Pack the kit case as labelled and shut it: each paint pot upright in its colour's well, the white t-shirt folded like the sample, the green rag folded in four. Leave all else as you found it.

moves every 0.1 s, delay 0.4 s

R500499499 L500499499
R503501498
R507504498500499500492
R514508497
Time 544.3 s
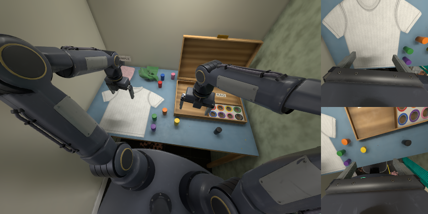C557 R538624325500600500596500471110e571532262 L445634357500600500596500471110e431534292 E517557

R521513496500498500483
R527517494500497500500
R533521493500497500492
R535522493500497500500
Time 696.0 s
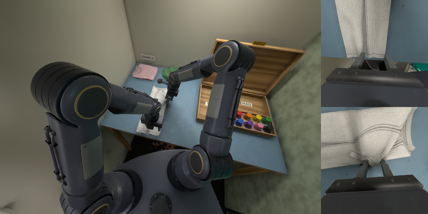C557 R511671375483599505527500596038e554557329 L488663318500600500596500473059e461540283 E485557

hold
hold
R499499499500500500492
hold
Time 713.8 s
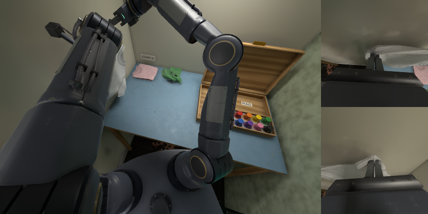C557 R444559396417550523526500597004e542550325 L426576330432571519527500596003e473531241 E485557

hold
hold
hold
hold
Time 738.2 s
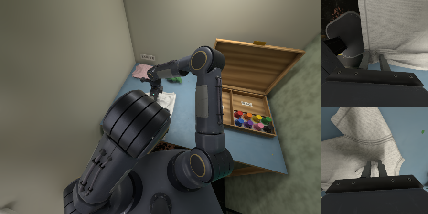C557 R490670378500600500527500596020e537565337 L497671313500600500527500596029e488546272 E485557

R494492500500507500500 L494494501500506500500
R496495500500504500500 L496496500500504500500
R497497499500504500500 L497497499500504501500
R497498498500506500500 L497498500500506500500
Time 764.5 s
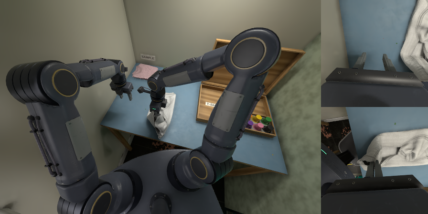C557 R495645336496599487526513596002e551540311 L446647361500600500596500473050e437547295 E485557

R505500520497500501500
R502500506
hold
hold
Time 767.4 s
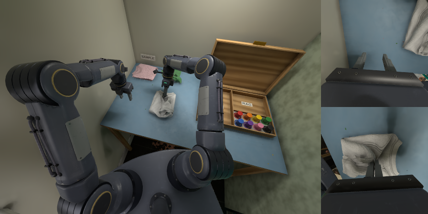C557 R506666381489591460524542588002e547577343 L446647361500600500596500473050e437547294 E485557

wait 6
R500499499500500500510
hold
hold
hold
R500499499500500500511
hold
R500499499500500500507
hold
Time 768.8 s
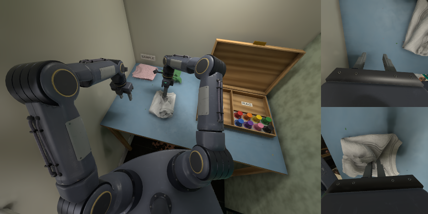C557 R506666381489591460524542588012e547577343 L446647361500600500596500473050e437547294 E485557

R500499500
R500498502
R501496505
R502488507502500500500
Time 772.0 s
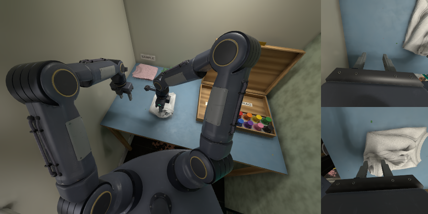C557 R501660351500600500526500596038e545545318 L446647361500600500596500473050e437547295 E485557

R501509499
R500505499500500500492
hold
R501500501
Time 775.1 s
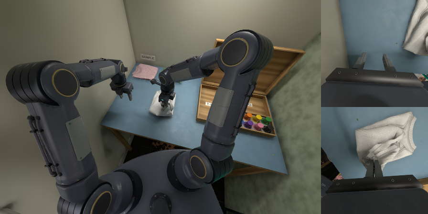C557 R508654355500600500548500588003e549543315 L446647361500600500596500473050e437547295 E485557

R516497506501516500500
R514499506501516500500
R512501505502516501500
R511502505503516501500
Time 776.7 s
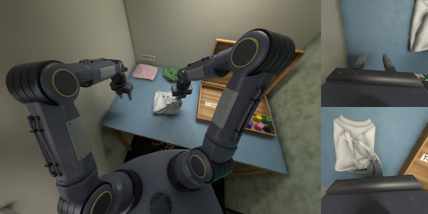C557 R528655365498599512599500515003e554540310 L446647361500600500596500473050e437547295 E485557

R500499499
hold
hold
hold
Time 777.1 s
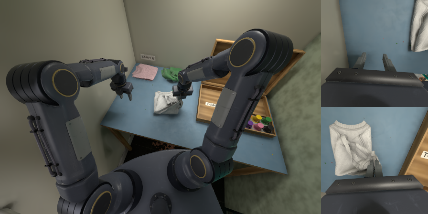C557 R529656365499599514600500508003e553540310 L446647361500600500596500473050e437547295 E485557

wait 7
R500501499 L501499500501501500500
R501503499 L504499501501504500500
R503507499 L508500503501508500500
R504511499 L512500505502511501497
R504514499 L515499506503513501500
R504516499 L516499507503515501500
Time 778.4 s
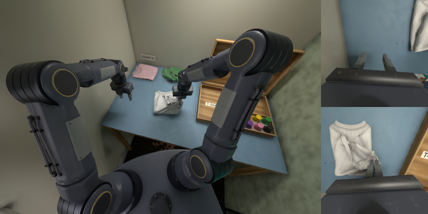C557 R529657366499599514600500508003e553540310 L447647361500600501596500471050e437547295 E485557

R505516499 L517499508503516501500
R505516499 L517499508503516501500
R505515499 L517499508503516501500
R504513499 L517500507503516501497
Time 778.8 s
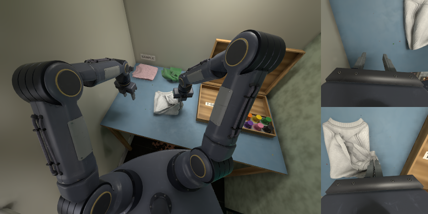C557 R531663366499599514600500508003e552542314 L453647364499600504589503454047e439548296 E485557

R502508499 L517500507503515500500
R501504499500500500510 L517499507504515500500
R501502499500500500509 L516499508504516501500
R500500499500501500521 L517500508503516501497
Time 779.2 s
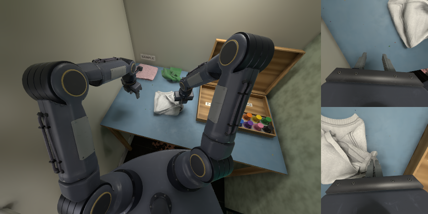C557 R533670366499599514600500508003e551546318 L460648368499600508575507434044e441550298 E485557

L517501508503516501500
R499499499500500500525 L517502507503516501500
L517503507503516500500
L517503508503515499500
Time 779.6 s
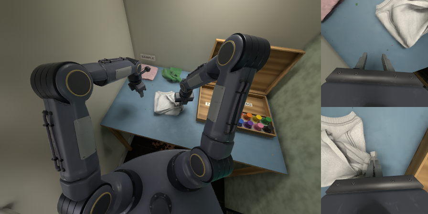C557 R534671366499599514600500508003e551546319 L467648371500599513560510420041e442551299 E485557

L517504508503516499500
L518505508504516499497
R500494499 L517506508504515499500
R500488499 L518507507503515499496
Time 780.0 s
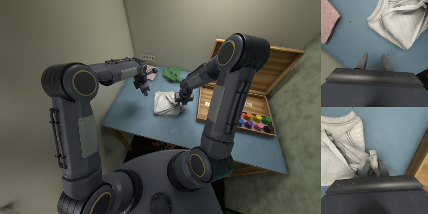C557 R534671365499599514600500508030e551546319 L475649375504598517537514408041e444554302 E485557

R500485499 L518507508503516499500
R499485499 L518507508503516499500
R499485499 L518507508503516498500
R500486499 L517507507503515498500
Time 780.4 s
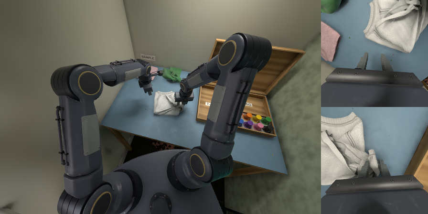C557 R534670366499599514600500508030e551546319 L482652379508598520517518403037e444557305 E485557

R500491499 L515507506503514499500
L514505505503512499500
L509503504502509499500
L505501502502505500500
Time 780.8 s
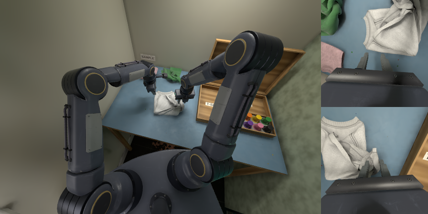C557 R534663365499599514600500508030e553543314 L490655382515597521494522403037e445563309 E485557

L502501500501502500500
hold
hold
hold
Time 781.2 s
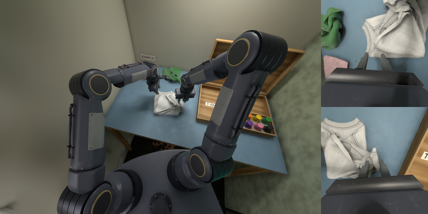C557 R534662365499599514600500508030e554542313 L495657385519596522479526406037e445568312 E485557

R499500501500501500500 L501500499499501500500
R499501503500502500506 L503502499497501501500
R500502506500504500500 L505504500494501502500
R500503509500506500512 L508507500491501502500
R500507511500508500500 L510510501489501503500
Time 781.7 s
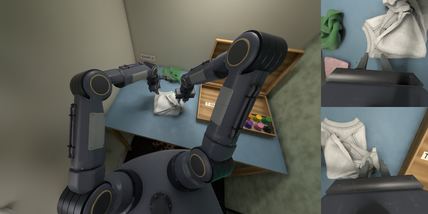C557 R534662366499599514600500508030e554542313 L496658385520596521478526406037e445568312 E485557

R500509511500509500500 L510512500489502503500
R500512508 L508514499492501502500
R499514505 L504515499
R500514501 L502514499
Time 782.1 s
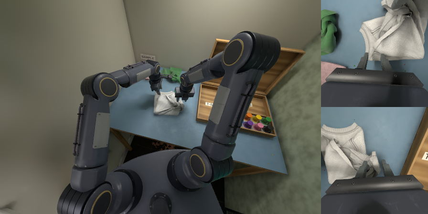C557 R534664369500599514600500501042e552543315 L498660386517598511476515404037e449574315 E485557

R500512500 L500513499
R500508499 L500509499
R500504499501500500492 L500505499500500500492
R500501499 L499502498
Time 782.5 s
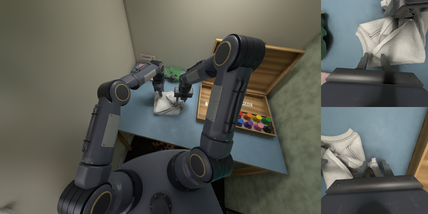C557 R534670372501599513600500494042e549547320 L502667386515599501475505403037e456585319 E485557

L498500497
L498499497
L499499496
R499499499500500499492 L499499496500500500492
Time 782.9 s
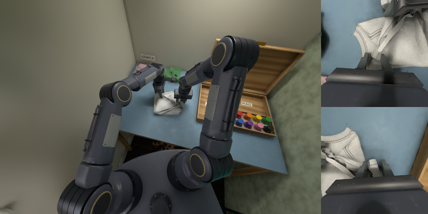C557 R534673372500599514600500494042e548549323 L502670385515599501475505403037e457587320 E485557

L499499496
R500499499500500500492 L498499497500500500492
L498499497
R500499499500500500492 L499499497501500500495
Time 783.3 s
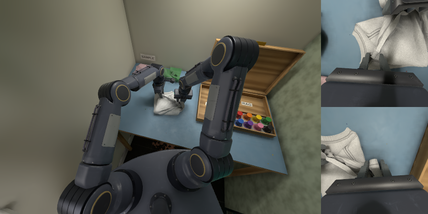C557 R534673372501599514600500494026e548549323 L502670384515599501475505403021e456586319 E485557

L499499497
R499499499500500500496 L499499497500501500497
hold
R499500499500500500497
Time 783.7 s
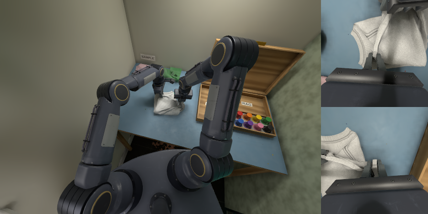C557 R534673372501599514600500494010e548550323 L501670384515599502475505403006e455585319 E485557

hold
R500499499
hold
hold
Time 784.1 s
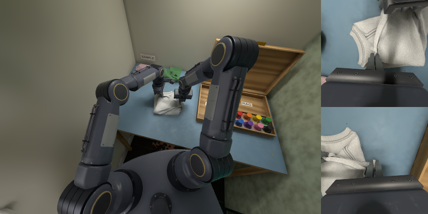C557 R534673372501599514600500494003e548550323 L501670383515599501474505404003e455584319 E485557

hold
hold
R499499499
hold
R499499499
R499499499
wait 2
R500497498 L499498499
R500495498500498500500 L498496498
R500492496500495500500 L497492497
R501488495500493500500 L496489496
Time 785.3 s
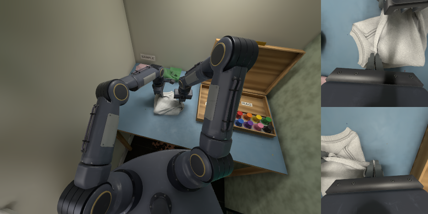C557 R534673372501599514600500494003e548550323 L501670383515599501474505404003e455584319 E485557

R501485494501491500500 L496487495
R501484494500491500500 L496486495
R501484494500491500500 L496486496
R501486494500492500500 L496488497
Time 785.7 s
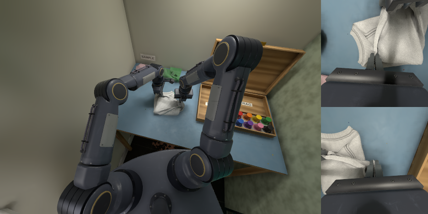C557 R534670371500599514600500501003e551548321 L500668382515599501474505404003e454582318 E485557

R501490495500494499500 L497492497
R500494497 L498494498
R499497499500499500500
hold
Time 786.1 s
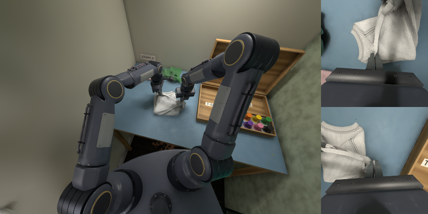C557 R535664369498599514599500514003e555544316 L499662381515599501474505404003e452578317 E485557

hold
hold
L500501499
L500504499500499500500
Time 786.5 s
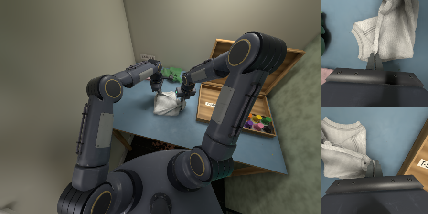C557 R535662369498599514599500516003e555544315 L498661381515599501474505404003e451577316 E485557

L501508500
L503511501
L503512501
L503512501
L502509501
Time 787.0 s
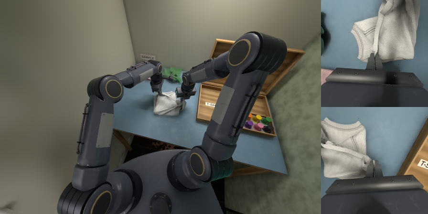C557 R535662369498599514599500516003e556544315 L499662381515599501475505403003e452577317 E485557

L501505501500500499510
L501502501500500499507
L501500502501500500515
L501499503
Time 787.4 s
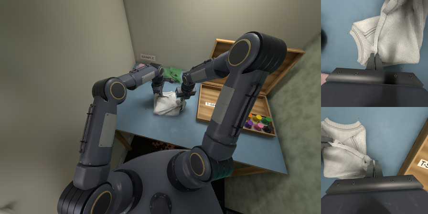C557 R535663369498599514599500516003e555544315 L500668382515599501475505403003e454582318 E485557

L500499504500500500514
L500499504
L501499503500500500523
L501499503
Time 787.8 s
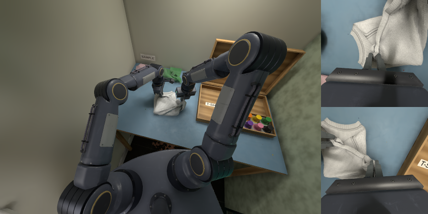C557 R535662369498599514599500516003e555544315 L501669383515599502475506403013e454584319 E485557

L500499503
L500499502
L500498499
L500493499
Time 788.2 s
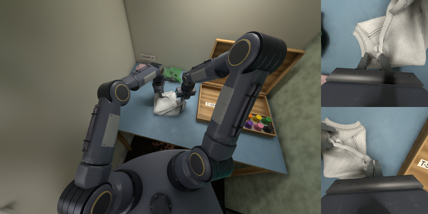C557 R535662369498599514599500516003e555544315 L501669385515599501474505403036e456586319 E485557

L499488499
L499486499
L500486498
L500490499
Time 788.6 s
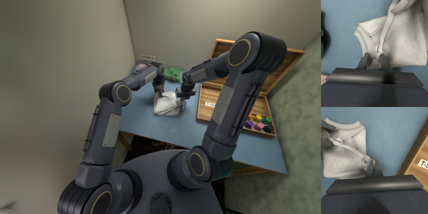C557 R535662369498599514599500516003e556544315 L502668386515599501474505403036e456586319 E485557

hold
hold
hold
hold
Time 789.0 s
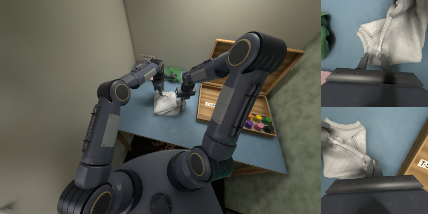C557 R535662369498599514599500516003e555544315 L502663386515599502474505403036e456584319 E485557

L500500497500500500497
L500501496
L501502494
L502504492
L502507493
L500508495500500500493
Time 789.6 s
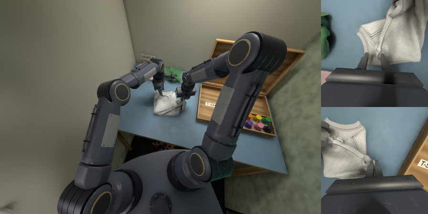C557 R535662369498599514599500516003e555544315 L502663386515599501474505403036e456584319 E485557

L499507497
L499504498500500500494
L499502498
L499500498500500500492
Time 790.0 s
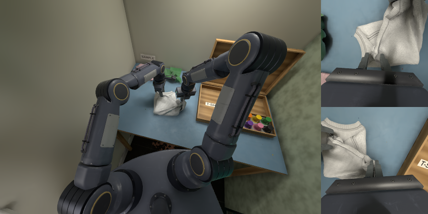C557 R535662369498599514599500516003e555544315 L503666383515599501474505403027e456583318 E485557

L499499497
L499499497501500500495
L499499497
L498499496500500500497
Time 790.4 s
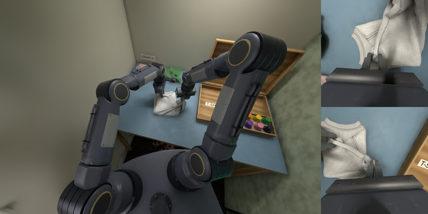C557 R535662369498599514599500516003e555544315 L502668383515599501475505403020e456583319 E485557

L498499496
L499499497
hold
hold
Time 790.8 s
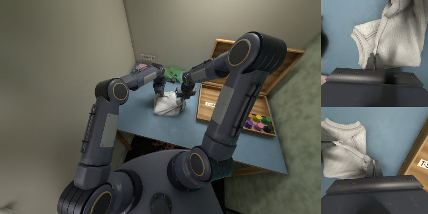C557 R535662369498599514599500516003e555544315 L502668382515599502474505403003e455582318 E485557

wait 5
L498498498
L497496497
L496492496
L494489496
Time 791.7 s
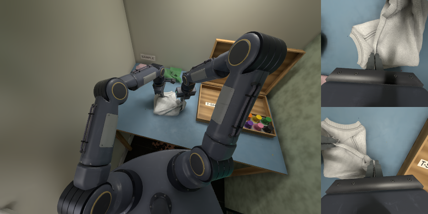C557 R535662369498599514599500516003e555544315 L502668381515599501474505403003e455582318 E485557

L493487495
L492486494
L492486494
L493488495
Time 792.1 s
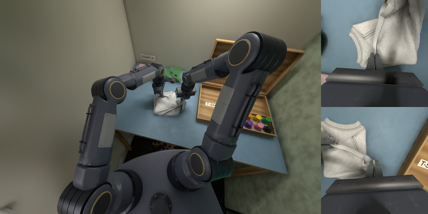C557 R535662369498599514599500516003e555544315 L501665380515599502474505403003e453579317 E485557

L495492496
L497494498
hold
hold
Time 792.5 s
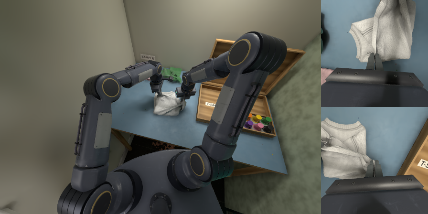C557 R535662369498599514599500516003e556544315 L498660378515599502475505403003e450575316 E485557

hold
hold
hold
R499496497 L498497497
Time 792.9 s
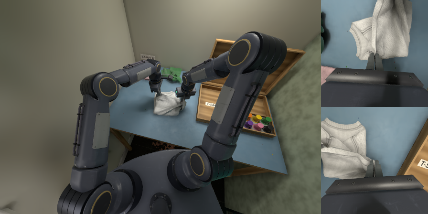C557 R535662369498599514599500516003e556544315 L497659378515599501474505403003e449573315 E485557

R499492496499499500500 L496494495
R497486494 L493489491
R496482492498500499500 L491485488
R495478488497500499500 L488481484
R495475486496500499500 L486480482
R495476484 L486481480
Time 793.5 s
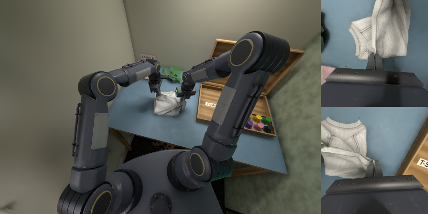C557 R535660368498599513599500517003e556542312 L496657376515599501474505403003e447570313 E485557

R494480482498500500500 L486483479
R493482479 L486484477
R493484477 L486486476
R494486478 L487489478
